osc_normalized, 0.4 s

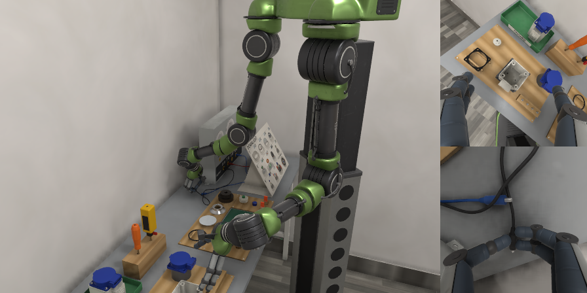R 310 -534 18, 7 -10 -99, 88 47 2, 5, tips 0 -12 128, 12 10 130, -12 9 130. L 455 242 211, 51 -20 -84, -8 -98 19, 126, tips 0 75 145, 12 -74 147, -12 -74 147. Base. Camera 627 1035 921, -26 -89 -38, -96 29 -2

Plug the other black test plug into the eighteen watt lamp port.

[0.014, 0.026, 0.043, 0.000, 0.000, 0.000, 1.00, 0.000, 0.003, -0.007, 0.000, 0.000, 0.000, 0.000, 0.000, 0.000, -0.001, 0.002, 0.000, 0.000, 0.000, 0.000, -1.00, 0.000, 0.000, 0.000, 0.000, 0.000, 0.000, 0.000, 0.000, 0.000, 0.000, 0.000, 0.000]
